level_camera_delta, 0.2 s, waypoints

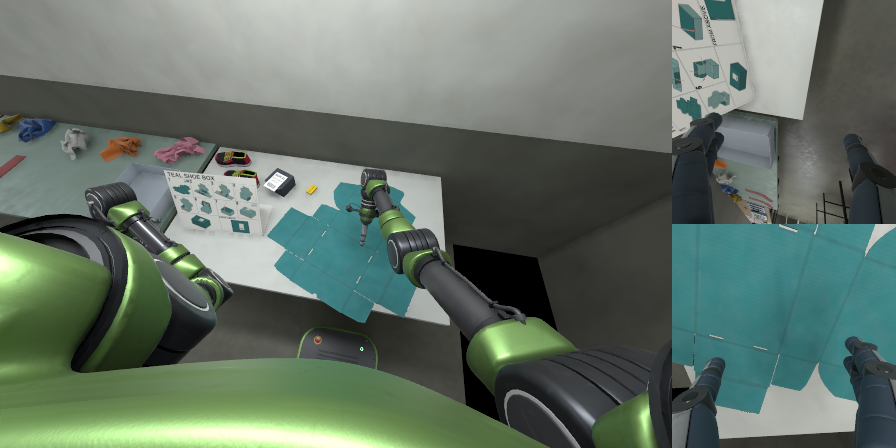R 121 836 467, 0 100 0, 18 0 98, 126, tips 0 -75 146, 12 74 147, -12 74 147. L -656 688 336, -28 92 25, -24 19 -95, 126, tips 0 75 145, 12 -74 147, -12 -74 147. Base. Camera 1789, 0 87 50, 100 0 0

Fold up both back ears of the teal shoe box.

R513504504505511498487t500512500i500488500m500488500 L520503504508498502487t500488500i500512500m500512500 B500500500
